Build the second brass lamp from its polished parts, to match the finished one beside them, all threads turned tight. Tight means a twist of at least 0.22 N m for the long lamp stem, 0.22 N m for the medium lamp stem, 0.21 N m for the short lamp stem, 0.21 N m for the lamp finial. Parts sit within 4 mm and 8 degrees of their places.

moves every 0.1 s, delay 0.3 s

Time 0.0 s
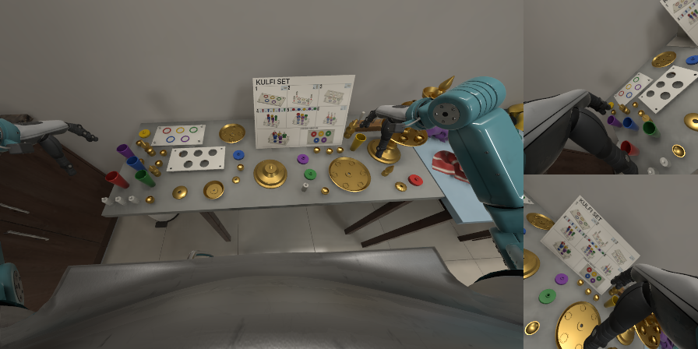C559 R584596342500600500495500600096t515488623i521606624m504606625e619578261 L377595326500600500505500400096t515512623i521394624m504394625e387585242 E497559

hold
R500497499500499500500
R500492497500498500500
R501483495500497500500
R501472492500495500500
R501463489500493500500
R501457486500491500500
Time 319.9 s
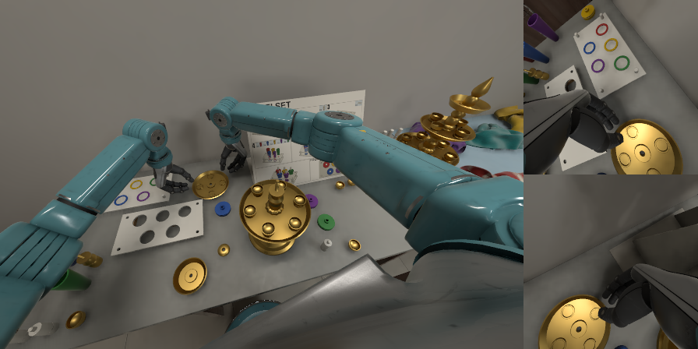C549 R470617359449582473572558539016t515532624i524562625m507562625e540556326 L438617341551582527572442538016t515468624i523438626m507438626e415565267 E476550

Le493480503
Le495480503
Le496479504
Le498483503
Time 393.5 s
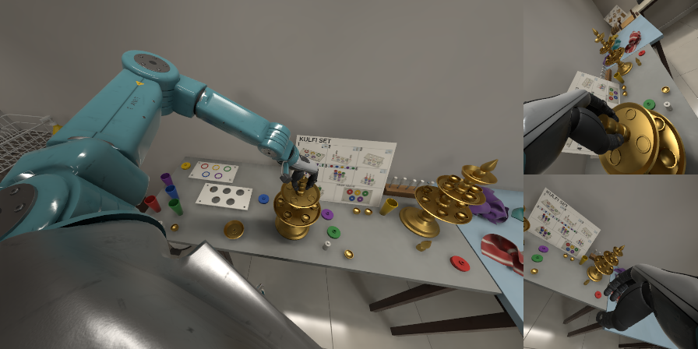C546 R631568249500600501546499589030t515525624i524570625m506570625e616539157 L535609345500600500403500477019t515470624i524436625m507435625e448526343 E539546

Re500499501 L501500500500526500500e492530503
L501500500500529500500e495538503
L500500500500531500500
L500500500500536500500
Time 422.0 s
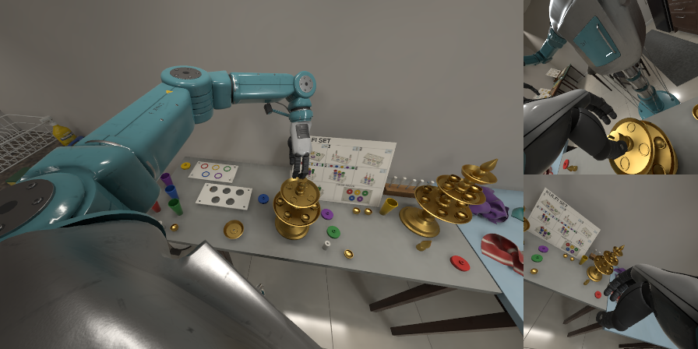C546 R631569249500600501546499589030t515525624i524570625m506570625e616539157 L520591350500600501468499595043t515482624i524424626m506424625e457535344 E539546

L451504513500466500500e436503480
L452508513500466500500e440504475
L455516512500467500500
L458524511500467500500
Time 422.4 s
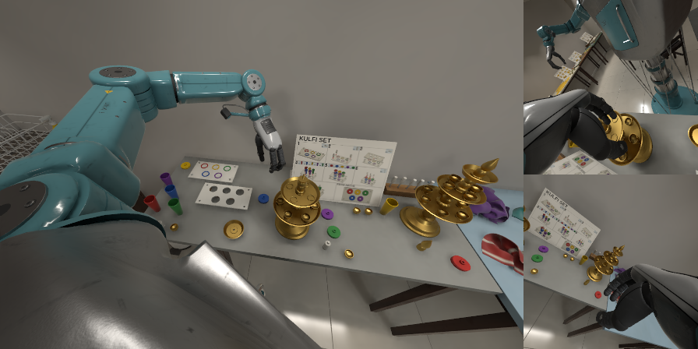C546 R631569249500600501546499589030t515525624i524570625m506570625e616539157 L502592354500600501430499571043t515482624i524424626m506424625e427535338 E539546

L462533510499467500500
L466538509500469500500
L470540507500472500500
L476538506500476500500
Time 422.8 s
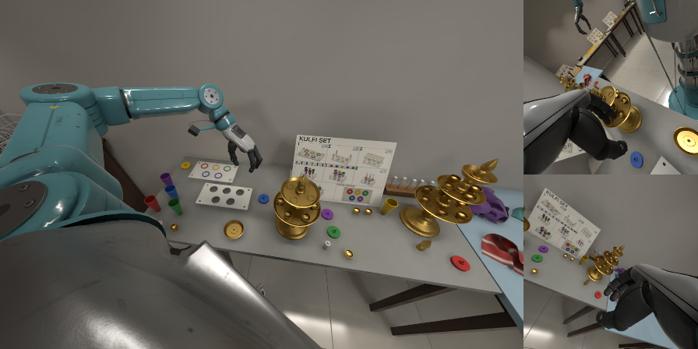C546 R631569249500600501546499589030t515525624i524570625m506570625e616539157 L482604360500600500403500523043t515482624i524424626m506424625e407539326 E539546

L483528505501483500500
L490517503501490500500
L495508501500495500500
hold
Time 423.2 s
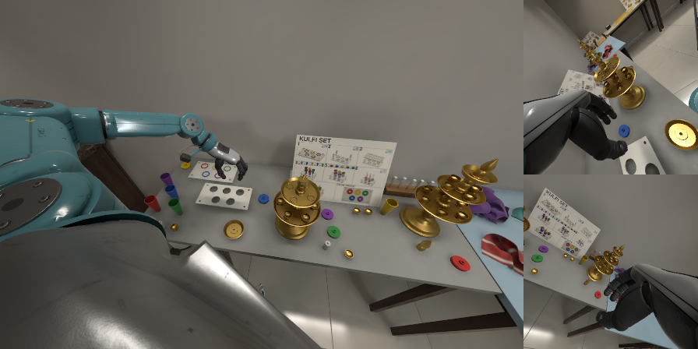C546 R631569249500600501546499589030t515525624i524570625m506570625e616539157 L473617362500600500400500493043t515482624i524424626m506424625e400541319 E539546

hold
hold
B501500503
B504498513
B509495528
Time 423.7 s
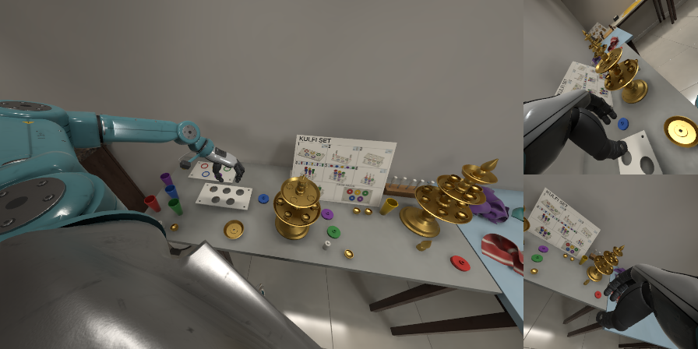C546 R631569249500600501546499589030t515525624i524570625m506570625e616539157 L471619362500600500401500489043t515482624i524424626m506424625e399541319 E539546

B513493542
B517491553
B520490561
B522489567
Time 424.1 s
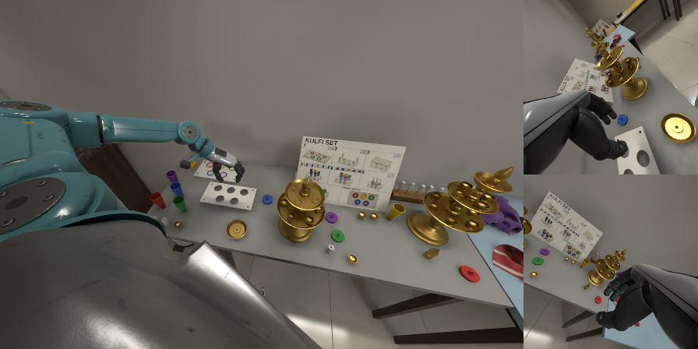C546 R631569249500600501546499589030t515525624i524570625m506570625e614539154 L472619362500600500401500489043t515482624i524424626m506424625e400541321 E539546

B523488571
B523488571
B522489567
B520491561
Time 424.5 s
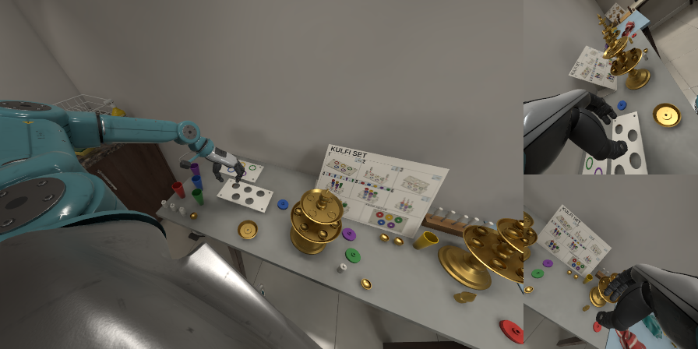C546 R631569249500600501546499589030t515525624i524570625m506570625e613539153 L472619362500600500401500489043t515482624i524424626m506424625e401541321 E539546

B517492552
B513493540
B508495527
B504498513
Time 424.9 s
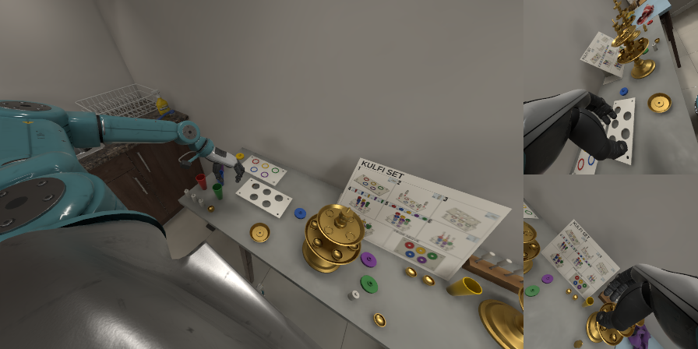C546 R631569249500600501546500589030t515525624i524570625m506570625e616539157 L472619362500600500401500489043t515482624i524424626m506424625e399541319 E539546

hold
hold
hold
hold
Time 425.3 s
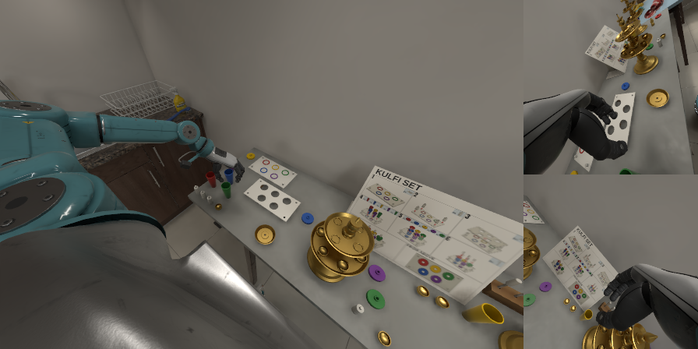C546 R631569249500600501546499589030t515525624i524570625m506570625e616539157 L472619362500600500401500489043t515482624i524424626m506424625e399541319 E539546

hold
hold
hold
R500503500 L500503500
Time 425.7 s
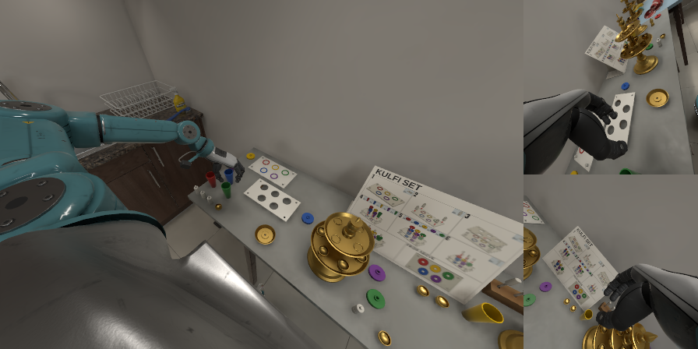C546 R631569249500600501546499589030t515525624i524570625m506570625e616539157 L472619362500600500401500489043t515482624i524424626m506424625e399541319 E539546

R500510500e501511501 L500510500e501507501
R500519500e501519501 L500519500e501514502
R500524501e501521500 L500524500e502518502
R501519501e501518500 L500520501e501517502
R500517500e501516500 L500517500e501516501
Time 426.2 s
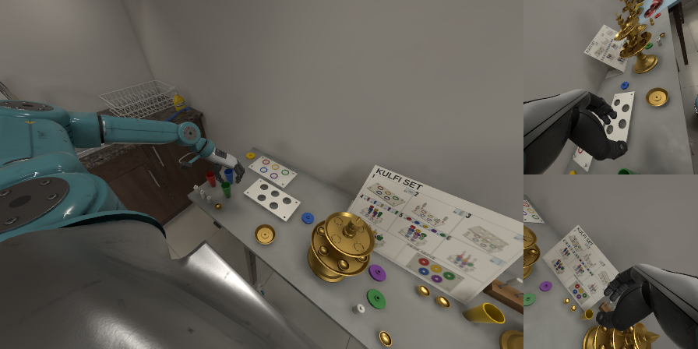C546 R630571249500600501546500589030t515525624i524570625m506570625e616540156 L471621362500600500401500489043t515482624i524424626m506424625e400541319 E539546

R500516499e501515500 L500515499e500515501
R500516500e501515500 L500515500e500514501
R500514500e501514501 L500515500e500514500
R500515500e501514500 L500516500e500514501
